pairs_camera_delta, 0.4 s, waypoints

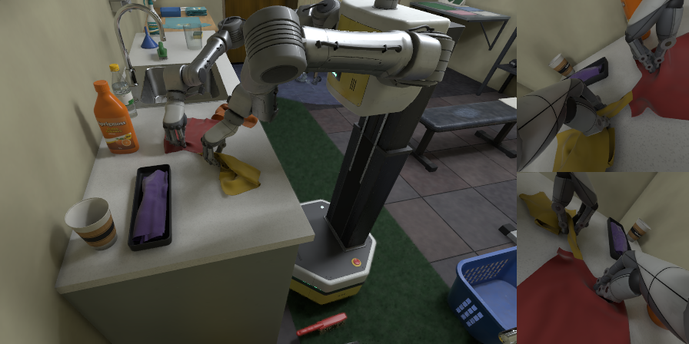R -283 -108 979, -2 77 64, -8 63 -77, 0, tips 19 52 133, 27 58 137, 6 51 134, -11 51 132. L -145 -44 900, -5 75 66, 82 -34 45, 0, tips 18 -48 133, 26 -63 138, 7 -58 137, -12 -52 132. Base. Camera 1505, 3 -75 -66

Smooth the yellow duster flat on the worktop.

R: position x=-4 y=+10 z=+18 rotation rx=+1.6 ry=+0.0 rz=+0.5 thumb thumb_x=+1 thumb_y=+14 thumb_z=-6 index index_x=-5 index_y=-14 index_z=-5 middle middle_x=+0 middle_y=-2 middle_z=-1 ring ring_x=+0 ring_y=+0 ring_z=+0 | L: position x=+8 y=+6 z=-4 rotation rx=-0.1 ry=+0.1 rz=-0.3 thumb thumb_x=+3 thumb_y=-25 thumb_z=-12 index index_x=-5 index_y=+26 index_z=-11 middle middle_x=-2 middle_y=+13 middle_z=-7 ring ring_x=+0 ring_y=-1 ring_z=+0 | base forward=+0 left=+0 turn_left=+0.0
